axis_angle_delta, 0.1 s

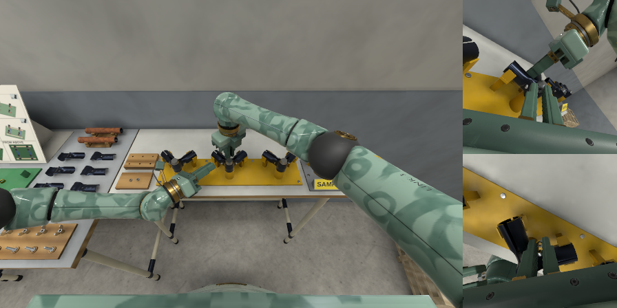R 540 8 86, 0 0 -100, 65 -76 0, 9. L 467 72 109, 67 -74 -4, -57 -56 60, 9. Base. Head 0 50. Camera 122 0 586, 64 0 -77, 0 -100 0

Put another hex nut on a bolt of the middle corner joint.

right position: 0.0 0.0 0.0; gripper: 0.0
left position: 0.8 -0.6 -2.9; rotation: -0.30 -0.59 0.75 3.3; gripper: 0.0
base: 0.0 0.0 0.0
